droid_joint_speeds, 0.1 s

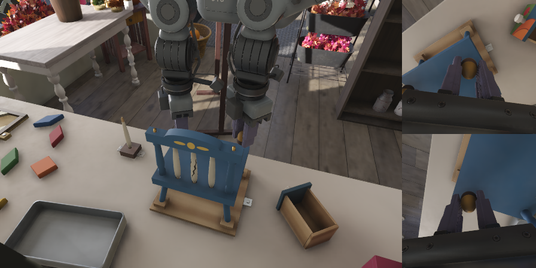R joints 117 13 -129 118 -51 10 -112, 387 -72 152, 0 0 -100, 85 52 0, 26. L joints 112 21 -118 119 -63 9 145, 387 86 176, 0 0 -100, 65 76 0, 26. Torso joints 476. Base. Camera 830 139 587, -69 -25 -68, -33 94 -1

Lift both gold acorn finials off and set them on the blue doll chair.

[-0.08, -0.02, -0.03, -0.02, 0.02, -0.08, 0.05, 1.00, -0.19, -0.07, -0.11, -0.07, 0.08, -0.19, -0.26, 1.00, 0.001, 0.000, 0.000, 0.00]
